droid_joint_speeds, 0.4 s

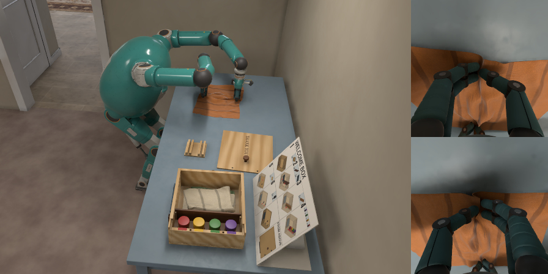R joints 127 49 -84 124 97 -80 13, 378 -22 15, 2 1 -100, 3 100 1, 3, tips 0 -10 142, 12 11 144, -12 10 144. L joints 128 30 -88 66 -77 84 -28, 580 -29 14, -1 1 -100, -1 -100 -1, 0, tips 0 8 142, 12 -8 144, -12 -8 144. Torso joints 328. Base. Camera 570 -1727 1090, -8 77 -63, 99 13 4

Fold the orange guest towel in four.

[0.00, 0.00, 0.00, 0.00, 0.00, 0.00, 0.00, 0.83, 0.000, -0.020, 0.006, 0.000, 0.014, 0.005, 0.000, 0.015, 0.003, 0.00, 0.00, 0.00, -0.01, 0.00, 0.00, 0.00, 0.82, 0.000, 0.028, 0.007, 0.000, -0.022, 0.006, 0.000, -0.021, 0.005, 0.000, 0.000, 0.000, 0.000]
